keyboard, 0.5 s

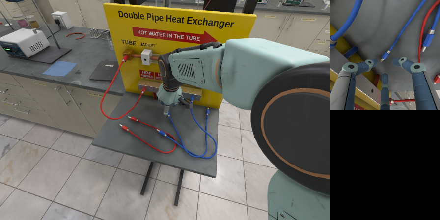R 13 473 439, -5 97 25, -95 3 -32, 39, tips 0 -27 146, 23 14 147, -24 14 146. Base. Head 14 49. Camera 1459, 0 75 66, 100 0 0

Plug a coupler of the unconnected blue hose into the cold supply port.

> d1 f10 k1 q2 x1
